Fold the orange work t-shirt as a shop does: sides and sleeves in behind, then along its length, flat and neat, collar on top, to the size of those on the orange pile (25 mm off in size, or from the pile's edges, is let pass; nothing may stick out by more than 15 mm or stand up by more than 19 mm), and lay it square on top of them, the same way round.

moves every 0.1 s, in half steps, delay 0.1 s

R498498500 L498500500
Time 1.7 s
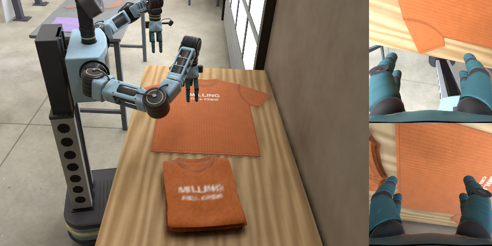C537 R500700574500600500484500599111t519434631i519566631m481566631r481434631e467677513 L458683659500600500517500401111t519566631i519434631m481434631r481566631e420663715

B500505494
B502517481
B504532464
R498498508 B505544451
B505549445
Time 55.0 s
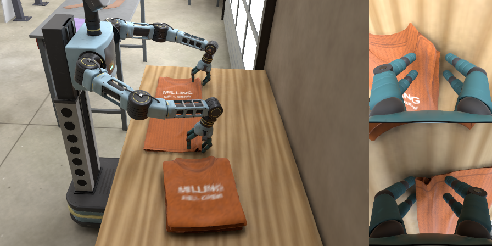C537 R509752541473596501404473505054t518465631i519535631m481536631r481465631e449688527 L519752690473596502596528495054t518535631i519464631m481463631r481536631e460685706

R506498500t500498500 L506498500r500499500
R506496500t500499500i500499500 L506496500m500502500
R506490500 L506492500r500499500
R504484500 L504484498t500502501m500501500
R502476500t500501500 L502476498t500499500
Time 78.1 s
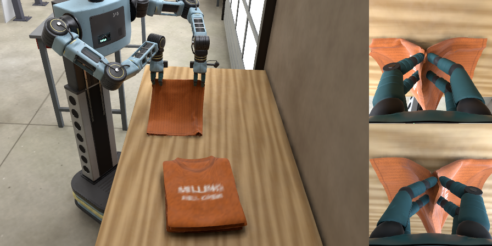C537 R462717619500600500504500600000t518504628i519521629m481513627r481492626e420673556 L514716617500600500496500400002t519500630i519482631m481478630r481498629e500645691

hold
R496492500 L496492500
R496488502502500500500 L496486500502500500500
R496480502 L498480502504500500500
R496474504504502500500 L498474502504500500500
R496466504506502500500 L498466504506500500500
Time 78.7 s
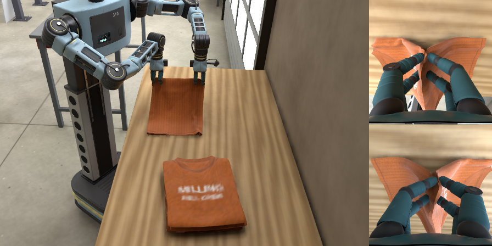C537 R462715620500600501504499600000t518504628i519521629m481513627r481492626e420673556 L514714617500600501496501400002t519500630i519482631m481478630r481498629e500645691

R496460506508500500500 L500458506508500500500
R496454508508500498500 L500454508508500500500
R496452510508500498500e512482496 L498452510510500500500
R498452512508500498500e518468490 L498452510510500498500
R498452512510500500500e520460486 L498452512510500500500
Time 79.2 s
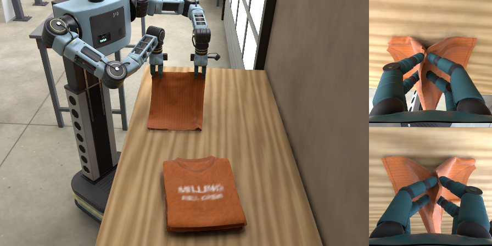C537 R461706621501600506504494600000t518504628i519521629m481513627r481492626e421671555 L514706619500600506496506400002t519500630i519482631m481478630r481498629e500643690

R498452512510500500500e520456486 L500452512510500500500
R496452512510500500500e516464492 L500452512510500500500
R496452514510500500500e514466492 L498452512510502500500
R496452514510500500500e514464494 L498452514510502500500
R498452516510500500500m500468479e514466496 L498452516510500500500
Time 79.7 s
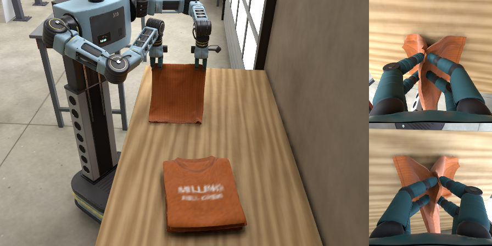C537 R461697624501599513504487599000t518505628i519521629m481513627r481493626e425663553 L515696622500599513496513401002t519500630i519482631m481478630r481498629e501640690

R498452516508500500500e514462496 L498454516510500500500
R498452518508500500500e514460496 L498454516510500498500
R498452518510500500500e512466500 L498454518510500498500
R496454518510500500500e508474500 L498454518510500500500
R496456520510500498500e508474502 L498454520510500500500
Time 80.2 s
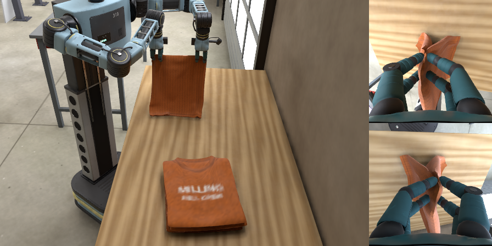C537 R462687628501598519504481598000t518505628i519521629m481513627r481493626e428656552 L515687626501598519496519402002t519500630i519482631m481478630r481497629e501638690

R496456520510500498500e510466502 L498456520510500500500
R498458520508500500500e510466504 L498458520510500500500
R498462518508500500500 L498464518508500500500
R498468516508500500500 L498468516508500500500
R498476512 L498476512
